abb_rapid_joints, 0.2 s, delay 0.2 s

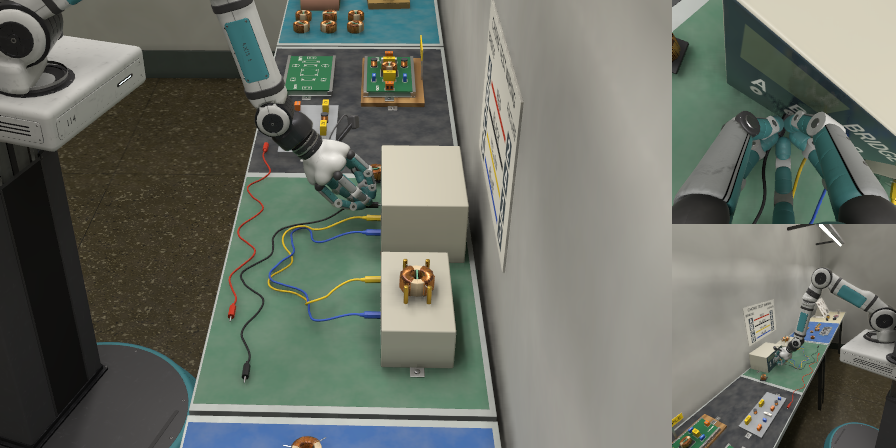R joints -20 50 114 3 -27 106, 638 210 60, 64 21 -73, 9 -97 -21, 12, tips 0 -14 147, 13 -5 147, 9 11 147, -9 11 147, -14 -4 147. Torso joints 777. Base. Camera 1148 -1272 1037, -30 78 -55, 94 35 -1
MoveAbsJ [-20.5,49.6,114.4,3.0,-26.8,106.5], vmax, fine, tool0;
g_MoveTo 12.5;
Set_thumb [0.0,-14.1,146.8];
Set_index [13.1,-4.5,146.5];
Set_middle [8.7,10.9,146.6];
Set_ring [-9.4,11.2,147.1];
Set_little [-14.3,-4.3,147.1];
Set_torso [776.8];
Set_base [0.0,0.0,0.0];

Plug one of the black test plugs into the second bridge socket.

MoveAbsJ [-20.5,49.6,115.1,2.8,-28.8,106.7], vmax, fine, tool0;
g_MoveTo 21.3;
Set_thumb [0.0,-20.8,146.7];
Set_index [19.7,-6.5,146.5];
Set_middle [12.3,16.5,146.6];
Set_ring [-10.0,13.7,144.2];
Set_little [-15.9,-5.0,144.2];
